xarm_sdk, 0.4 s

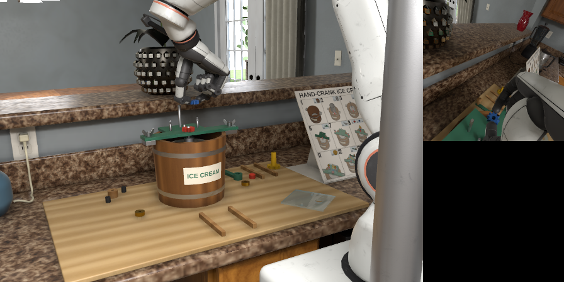R 691 70 260, 26 9 -96, 30 -95 -1, 10, tips 25 43 154, 25 86 156, 9 64 89, -14 60 79, -31 59 72. Base. Camera -346 516 430, 88 -42 -24, -44 -90 -3
arm.set_servo_cartesian([690.8, 69.9, 259.7, -179.5, -15.9, 17.6])
arm.set_gripper_position(65)
arm.move_thumb(24.7, 43.5, 154.1)
arm.move_index(25.1, 86.4, 156.2)
arm.move_middle(9.1, 63.8, 88.7)
arm.move_ring(-14.0, 60.3, 79.3)
arm.move_little(-30.9, 59.5, 72.1)
base.move(0.0, 0.0, 0.0)

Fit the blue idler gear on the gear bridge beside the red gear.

arm.set_servo_cartesian([686.4, 82.1, 250.6, -179.7, -15.3, 0.2])
arm.set_gripper_position(0)
arm.move_thumb(24.7, 50.1, 151.8)
arm.move_index(26.1, 80.0, 153.7)
arm.move_middle(9.1, 63.9, 88.6)
arm.move_ring(-14.2, 60.7, 78.9)
arm.move_little(-30.3, 59.4, 72.0)
base.move(-0.1, 0.0, 0.0)
